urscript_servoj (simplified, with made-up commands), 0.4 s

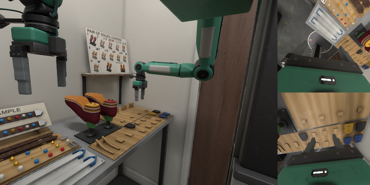R joints 0 32 -7 97 32 -92 9, 458 -412 150, 0 0 -100, 0 -100 0, 60. L joints 47 52 -81 135 -127 89 -69, 340 193 301, 0 0 -100, 50 -86 0, 110. Torso joints 924. Base. Camera -37 343 353, 55 -82 -18, -83 -56 5
right: servoj([0.0012, 0.5660, -0.1196, 1.6911, 0.5633, -1.6097, 0.1613])
right: rq_move(115)
left: servoj([0.8192, 0.9161, -1.4213, 2.3516, -2.2081, 1.5586, -1.2108])
left: rq_move(0)
set_torso([0.924])
set_base([0.000, 0.000, 0.0000])

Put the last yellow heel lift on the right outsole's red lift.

right: servoj([-0.0268, 0.6244, -0.0647, 1.4792, 0.6259, -1.4305, -0.0047])
left: servoj([0.8196, 0.9156, -1.4212, 2.3504, -2.2074, 1.5588, -1.2114])
set_base([0.000, 0.000, -0.0002])
